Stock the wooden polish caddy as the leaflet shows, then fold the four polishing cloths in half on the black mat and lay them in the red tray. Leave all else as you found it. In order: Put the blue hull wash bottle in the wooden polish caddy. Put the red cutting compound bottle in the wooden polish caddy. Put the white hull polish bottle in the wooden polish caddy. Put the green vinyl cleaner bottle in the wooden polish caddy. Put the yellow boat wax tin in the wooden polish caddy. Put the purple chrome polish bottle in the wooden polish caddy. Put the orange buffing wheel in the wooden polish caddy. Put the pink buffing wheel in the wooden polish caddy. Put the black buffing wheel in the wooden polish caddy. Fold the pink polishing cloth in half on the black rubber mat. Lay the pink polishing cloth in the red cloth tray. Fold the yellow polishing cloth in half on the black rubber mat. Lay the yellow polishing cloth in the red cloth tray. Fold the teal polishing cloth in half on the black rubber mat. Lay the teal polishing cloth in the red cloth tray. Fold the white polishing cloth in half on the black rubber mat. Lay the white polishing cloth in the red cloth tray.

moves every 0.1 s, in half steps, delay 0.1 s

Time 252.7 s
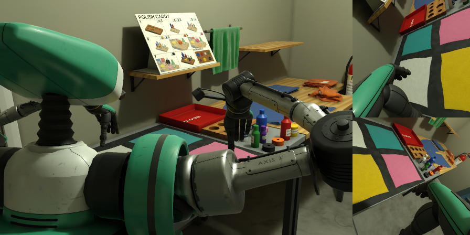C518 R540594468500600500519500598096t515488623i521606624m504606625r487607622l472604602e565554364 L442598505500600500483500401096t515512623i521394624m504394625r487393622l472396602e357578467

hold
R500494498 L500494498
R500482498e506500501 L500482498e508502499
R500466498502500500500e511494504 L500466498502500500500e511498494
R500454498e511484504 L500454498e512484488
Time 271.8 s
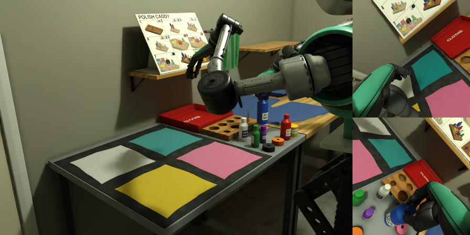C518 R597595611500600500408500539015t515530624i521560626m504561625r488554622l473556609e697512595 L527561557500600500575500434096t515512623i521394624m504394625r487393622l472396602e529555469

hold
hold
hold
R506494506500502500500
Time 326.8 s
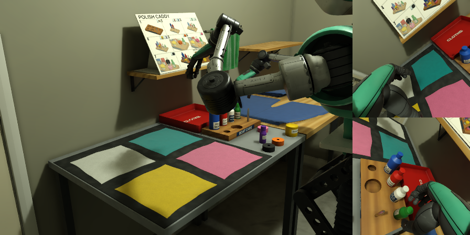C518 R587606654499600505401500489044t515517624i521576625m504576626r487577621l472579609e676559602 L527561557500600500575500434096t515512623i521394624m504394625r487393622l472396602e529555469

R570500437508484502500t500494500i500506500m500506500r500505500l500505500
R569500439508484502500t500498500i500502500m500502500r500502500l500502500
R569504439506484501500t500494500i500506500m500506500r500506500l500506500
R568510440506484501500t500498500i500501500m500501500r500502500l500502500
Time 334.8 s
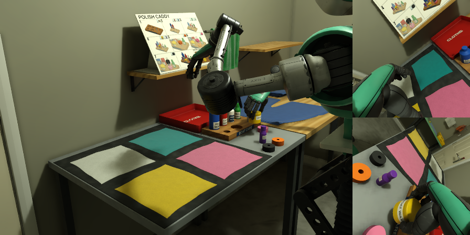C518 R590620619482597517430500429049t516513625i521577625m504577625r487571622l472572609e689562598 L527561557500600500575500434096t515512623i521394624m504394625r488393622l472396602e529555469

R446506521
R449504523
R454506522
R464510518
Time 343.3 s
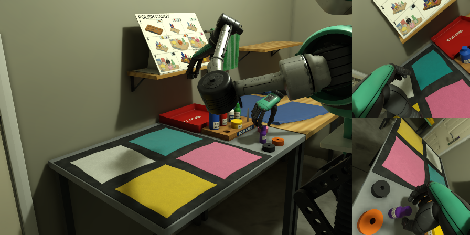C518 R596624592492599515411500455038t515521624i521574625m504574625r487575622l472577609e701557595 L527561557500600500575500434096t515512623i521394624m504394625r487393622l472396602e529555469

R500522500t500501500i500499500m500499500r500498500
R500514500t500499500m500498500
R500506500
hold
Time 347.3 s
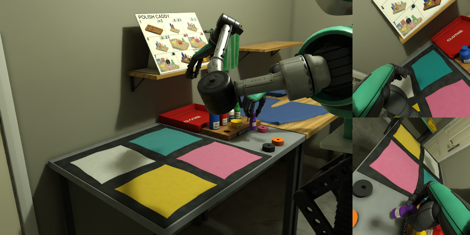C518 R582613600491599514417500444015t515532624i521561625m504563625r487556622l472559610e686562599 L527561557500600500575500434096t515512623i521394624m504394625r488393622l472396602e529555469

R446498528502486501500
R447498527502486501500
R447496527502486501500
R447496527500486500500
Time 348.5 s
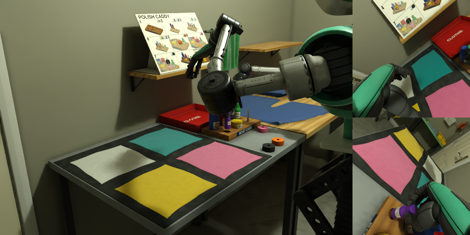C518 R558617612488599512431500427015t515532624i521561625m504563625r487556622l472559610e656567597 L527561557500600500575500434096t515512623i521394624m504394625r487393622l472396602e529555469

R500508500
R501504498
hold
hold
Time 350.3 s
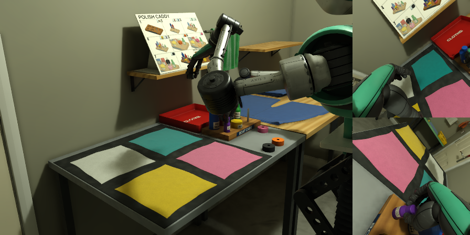C518 R558622612488598512431500427015t516532624i521561625m504562625r487556622l472559610e655568596 L527561557500600500575500434096t515512623i521394624m504394625r488393622l472396602e529555468

hold
R501500498
R500504500
R500508500
R500508500
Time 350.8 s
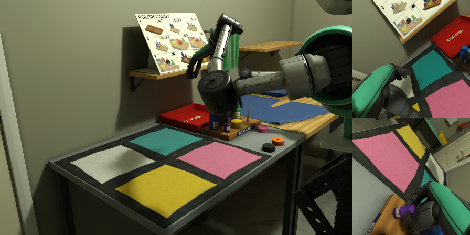C518 R558623612488598512431500427015t516532624i521561625m504562625r487556622l472559610e655568596 L527561557500600500575500434096t515512623i521394624m504394625r487393622l472396602e529555468

R500506500
R500504500
hold
hold
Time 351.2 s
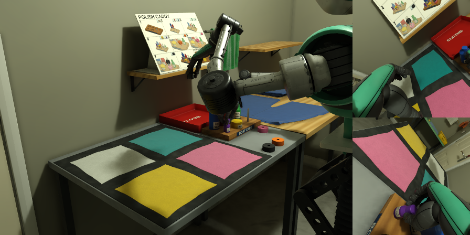C518 R558625612488598512431500427015t516532624i521561625m504562625r487556622l472559610e655569596 L527561557500600500575500434096t515512623i521394624m504394625r487393622l472396602e529555468

hold
Rt500507498i499495499m500497499
Rt499500500i500499500m500499500
Rt500499500i500501500m500501500r500501500l500501500
Rt500499500i500502500m500502500r500502500l500502500
Rt500499500i500503500m500503500r500503500l500503500
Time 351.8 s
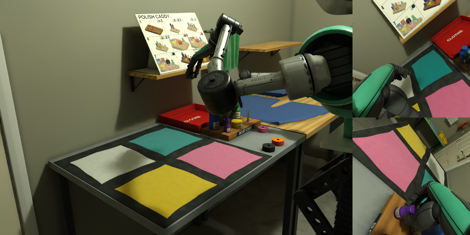C518 R558625612488598512431500427018t515530625i521562626m504563626r487557622l472559610e655569596 L527561557500600500575500434096t515512623i521394624m504394625r487393622l472396602e529555468

Rt500498500i500503500m500503500r500504500l500504500
Rt500492500i500508500m500508500r500508500l500511500
Rt500491500i500508500r500514500l501511500
Rl501509500
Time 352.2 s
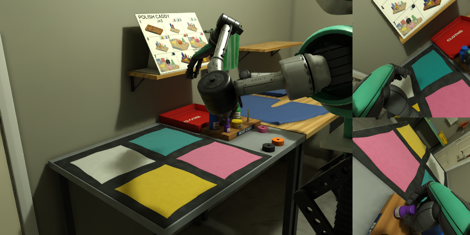C518 R558625612488598512431500427029t515525625i521568626m504569626r487563622l472567610e655569596 L527561557500600500575500434096t515512623i521394624m504394625r488393622l472396602e529555468

Rt500497500l500506500
hold
hold
hold
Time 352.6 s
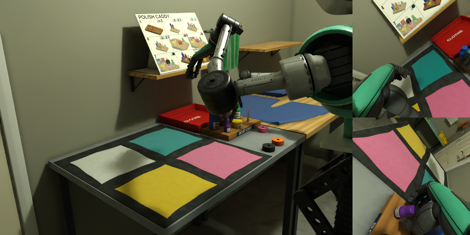C518 R558625612488598512431500427037t515520625i521573626m504573626r487573622l472575610e655569596 L527561557500600500575500434096t515512623i521394624m504394625r488393622l472396602e529555468

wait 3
R503496499
R504490498
R506480494
R507470492i500501500m500501500r500501500l500501500
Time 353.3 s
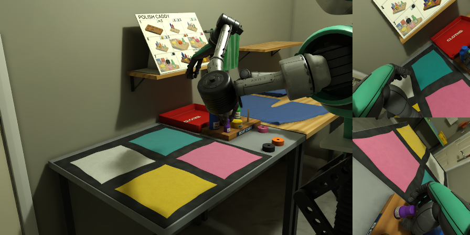C518 R559622611488598512431500427037t515520625i521573626m504573626r487573622l472575610e656568596 L527561557500600500575500434096t515512623i521394624m504394625r488393622l472396602e529555468

R515466490500502500500
R523468488500504500500t500499500i500501500m500502500r500501500
R535476484501506503500t500497500i500503500m500503500r500503500l500503500
R546484481501508503500t500498500i500501500m500501500r500502500l500501500
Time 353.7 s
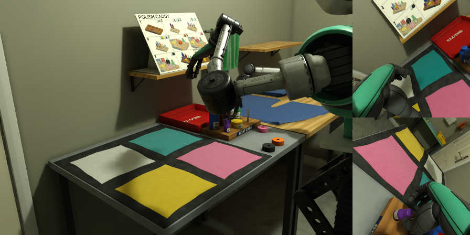C518 R562616609487598513430500429039t515520625i521574626m504574626r487574622l472576610e661567598 L527561557500600500575500434096t515512623i521394624m504394625r487393622l472396602e529555468

R558494477502512501500t500495500i500505500m500505500r500505500l500505499
R565500473502514501500t500499500i500501500m500501500r500501500l500501499e586484505
R569504471502514504500t500494500i500506500m500506500r500506500l500506500
R569506471502514504500t500499500i500501500m500501500r500501500l500501500
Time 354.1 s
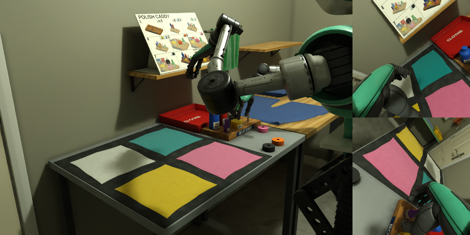C518 R575615604487598516424500435046t515516625i521577626m504578626r487578622l472580609e677565599 L527561557500600500575500434096t515512623i521394624m504394625r488393622l472396602e529555469

R567510470502512501500t500493500i500506500m500506500r500506500l501503500
R564514471502512501500t500499500i500501500m500501500r500501500
R562520470502512501500t500493500i499507500m500506500r500506500l500507500
R562524470502510501500t500498500i499502500m500502500r500502500l500503500
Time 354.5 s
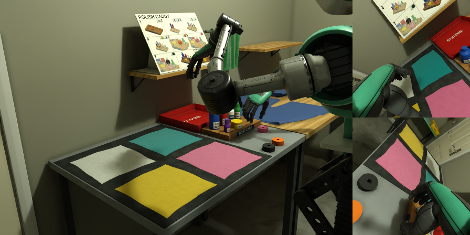C518 R591619597487597520417500444056t515511625i521582626m504582626r487583622l473585609e698558597 L527561557500600500575500434096t515512623i521394624m504394625r487393622l472396602e529555469

R561524469500510500500t500493500i500506500m500506500r500506500l500506499
R561524469500512500500t500498500i500502500m500503500r500503500l500502500
R558524469502512501500t500494500i500506500m500506500r500506500l500505499
R554526472502510501500t500497500i500503500m501503500r500503500
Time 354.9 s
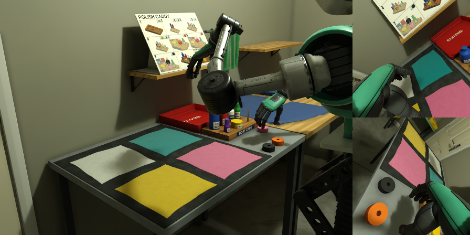C518 R602623591487597521413500450066t515507625i521587626m503587626r487588622l472590609e707552594 L527561557500600500575500434096t515512623i521394624m504394625r487393622l472396602e529555469

R544528477500506500500t500496500i500504500m501504500r500504500l500503499
R531530483500504500500
R518528490500504500500
R509526496
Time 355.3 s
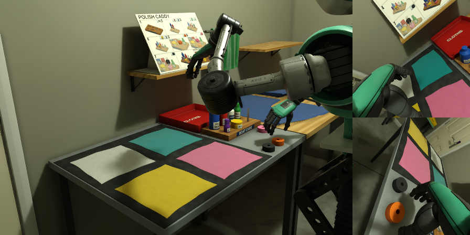C518 R611630587488597523411500455074t515502625i521591626m504592626r487592622l472593608e713546591 L527561557500600500575500434096t515512623i521394624m504394625r487393622l472396602e529555469

R503518499
R500512500
hold
R500502500
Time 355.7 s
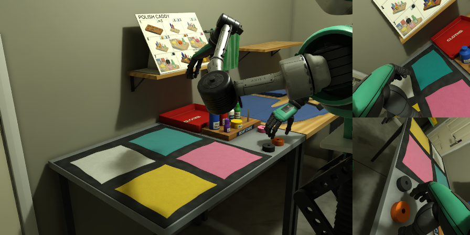C518 R611633587488597523411500455074t515502625i521591626m504592626r487592622l472594608e712548591 L527561557500600500575500434096t515512623i521394624m504394625r488393622l472396602e529555469

hold
hold
R500504500m500499500r500499500l500499500
R500510500t500502500r500498500l500498501
R500518500t501500500m500498500r500499500
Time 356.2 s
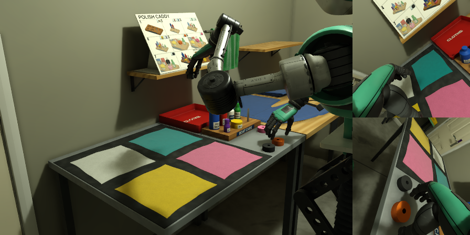C518 R611634587488597523411500455074t515502625i521591626m504591626r487591622l472592608e712549591 L527561557500600500575500434096t515512623i521394624m504394625r488393622l472396602e529555469

R498524499i500501500m500500499r500497500l500498501
R498526499t500506500i500498500m500498499
R498524499t500503500m500497500
R500518500503500499500
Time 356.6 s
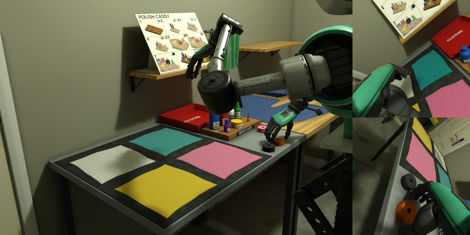C518 R611639587488597523411500455068t515506625i521590626m504589625r487589622l472591609e711552592 L527561557500600500575500434096t515512623i521394624m504394625r487393622l472396602e529555469

R500514500i500498499
Rt500503500i500500499
Rt500500499
Rt500501500i500498501
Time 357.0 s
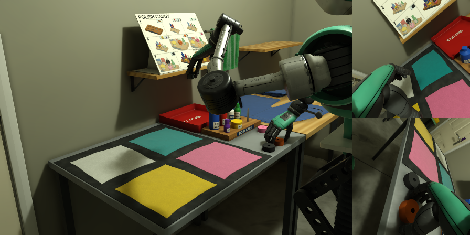C518 R611641587488596524411500455066t515507624i521589626m504587626r487589622l472590609e710553592 L527561557500600500575500434096t515512623i521394624m504394625r488393622l472396602e529555469

Rt500498500i500498501
Rt500503500i500496500m500497500r500498500l500498500
Rt500504500m500495500r500496500l500495500
Ri500497500r500495500l500495500
Rt500504500i500495500m500495500r500495500l500495500
Rt500504500i500495500m499495500r500495500l500494500
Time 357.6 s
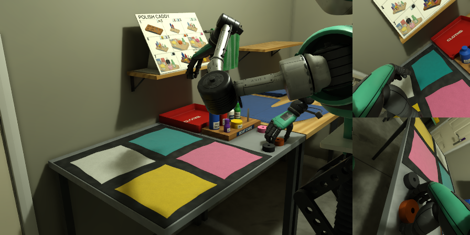C518 R611641587488596524411500455059t515510625i521585625m505583626r487584622l472585609e710553592 L527561557500600500575500434096t515512623i521394624m504394625r488393622l472396602e529555469

Rt500504500m499495500r500495500l500494500
Rt500504500i500495500m500495500r500495500l500495500
Rt500504500i500495500m500494500r500495500l500494500
Rt500499500i500495500m500499500r500495500l500494500
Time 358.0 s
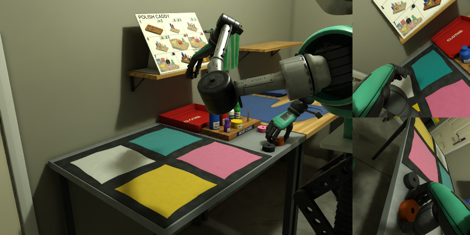C518 R611641587488596524411500455050t515514625i521581625m504578626r487579622l472579609e710553592 L527561557500600500575500434096t515512623i521394624m504394625r488393622l472396602e529555469

Ri500495500r500495500l500495500
Ri500495500r500494500l500495500
Ri500495500r500494500l500495500
Rt500505500i500499500m500498500r500498500l500501500
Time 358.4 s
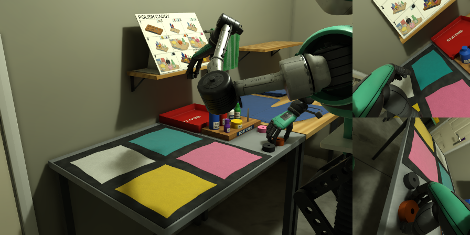C518 R611641587488596524411500455049t515512625i521575626m504577626r487572622l472571609e710553592 L527561557500600500575500434096t515512623i521394624m504394625r487393622l472396602e529555469

Rt500510499i500498499m500497499
Rt501514498i500496499m500496499
Ri500495499
Rt501512498i500492499m500494499r500498500l500498500
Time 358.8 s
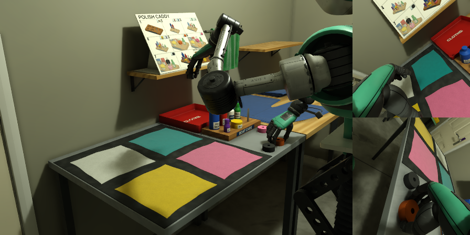C518 R611641587488596524411500455046t515515624i521576625m504576625r487571622l472573609e710553592 L527561557500600500575500434096t515512623i521394624m504394625r488393622l472396602e529555469

hold
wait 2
R500494500
R500488500
R500476500
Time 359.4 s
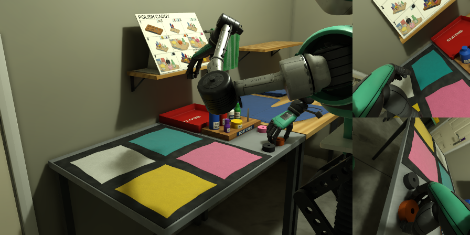C518 R611640587488596524411500455045t515515624i521575625m503575626r487569622l472571609e711552592 L527561557500600500575500434096t515512623i521394624m504394625r488393622l472396602e529555469

R500466500
R498456499
R500450500
R499450506500498500500
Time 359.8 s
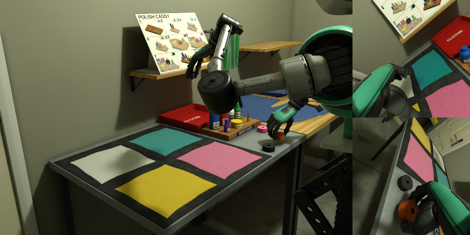C518 R611633587488596524411500455045t515515624i521575625m503575626r487569622l472571609e712549591 L527561557500600500575500434096t515512623i521394624m504394625r488393622l472396602e529555469

R496452514500496500500
R493460528498494499500
R486466543498490499500
R483472555500488500500
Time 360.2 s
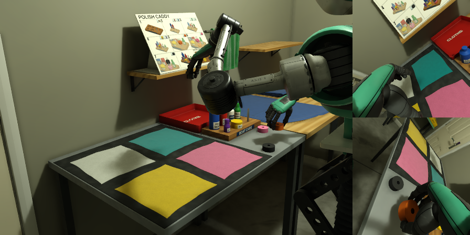C518 R609622593488597523413501451045t515515624i521575625m503575626r487569622l472571609e713545592 L527561557500600500575500434096t515512623i521394624m504394625r488393622l472396602e529555469

R481474563500486500500
R478476568500484500500
R478478568499484502500
R478476568499484502500
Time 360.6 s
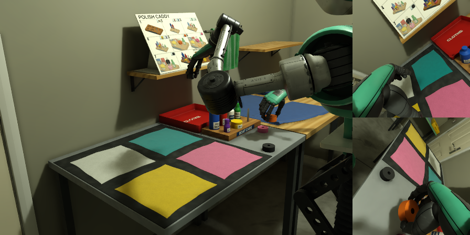C518 R605617607485597521419500441045t515515624i521575625m503575626r487569622l472571609e708549594 L527561557500600500575500434096t515512623i521394624m504394625r488393622l472396602e529555469

R478476568500484500500
R479476567503484499500e458522517
R480478569502486501500e452518518
R479480567500488500500t500512499m501495499
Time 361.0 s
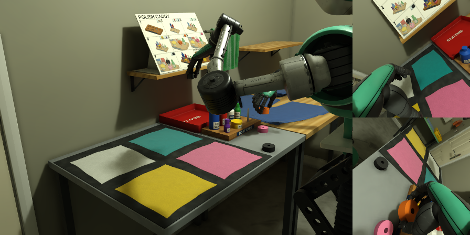C518 R600612621482597519426500432045t515515624i521575625m503575626r487569622l472571609e699554597 L527561557500600500575500434096t515512623i521394624m504394625r487393622l472396602e529555469

R478484564500488500500
R479488559501492498500
R479492555501494498500
R478496552
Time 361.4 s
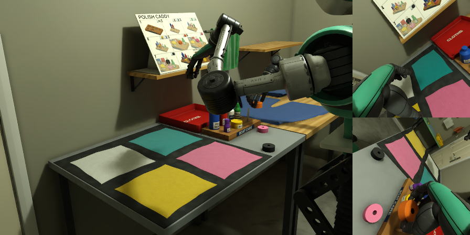C518 R596610634482597517431500427046t515515624i521575625m504575626r487569622l472571609e687558600 L527561557500600500575500434096t515512623i521394624m504394625r488393622l472396602e529555469

R477502549502500501500
R480504542
R482506534
R486510527
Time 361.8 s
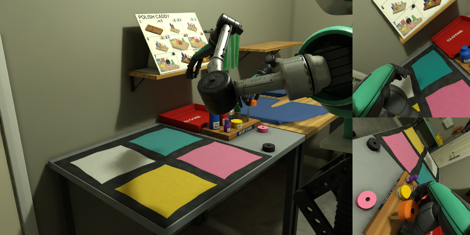C518 R591611644481597517431500427046t515515624i521575625m504575626r487569622l472571609e676560601 L527561557500600500575500434096t515512623i521394624m504394625r488393622l472396602e529555469

R491514518
R497516510
R501514503
R500510500
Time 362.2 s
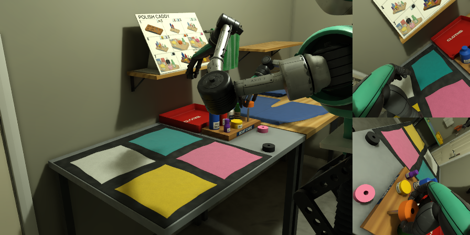C518 R590614646481597518431500427046t515515624i521575625m504575626r487569622l472571609e673561601 L527561557500600500575500434096t515512623i521394624m504394625r488393622l472396602e529555469

R500506500
hold
hold
hold
R499500497
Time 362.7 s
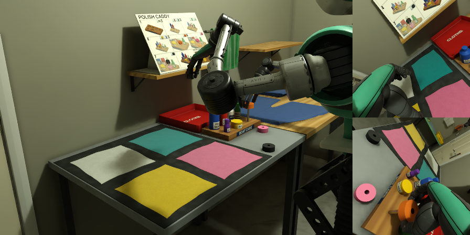C518 R590615646481597518431500427046t515515624i521575625m504575626r487569622l472571609e672561601 L527561557500600500575500434096t515512623i521394624m504394625r488393622l472396602e529555469

R499502497
R499504497
R498506499
R498510499
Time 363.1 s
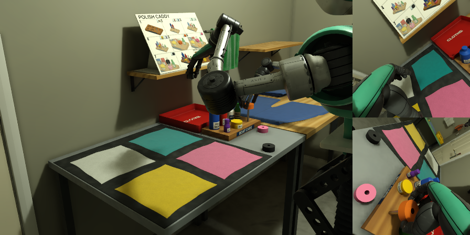C518 R590616646481597518431500427046t515515624i521575625m504575626r487569622l472571609e672562601 L527561557500600500575500434096t515512623i521394624m504394625r487393622l472396602e529555469

R500516500
R500518500
R500518500
R500516500
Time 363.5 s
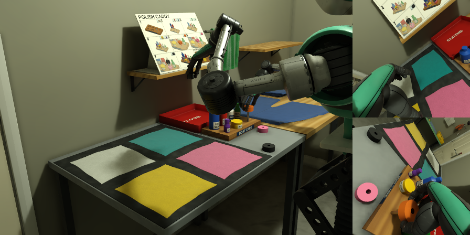C518 R590620646481597518431500427046t515515624i521575625m504575626r487569622l472571609e671563600 L527561557500600500575500434096t515512623i521394624m504394625r487393622l472396602e529555469

R501516498
R501514498
R500512500
R500508500
